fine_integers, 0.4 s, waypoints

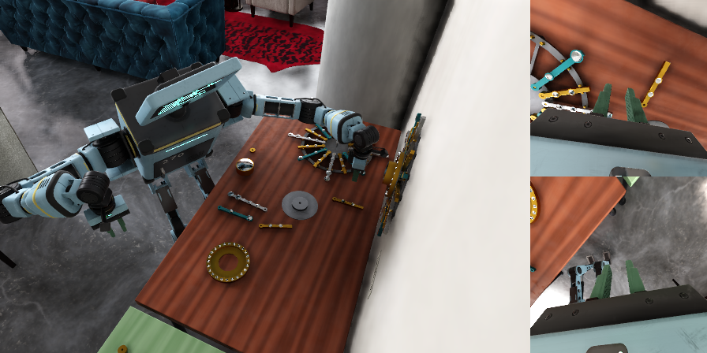R 356 -344 197, 1 0 -100, 0 -100 0, 26. L 556 537 82, 1 0 -100, 60 -80 0, 26. Base. Camera 1120 -301 1120, -55 38 -74, 57 82 0
35571,-34429,19743,31374,16,84,2595,55634,53729,8231,29777,9988,149,2602,0,0,0

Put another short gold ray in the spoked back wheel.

35580,-34436,19764,31383,13,90,2595,60657,46875,7422,30295,8261,241,2602,1,1,0
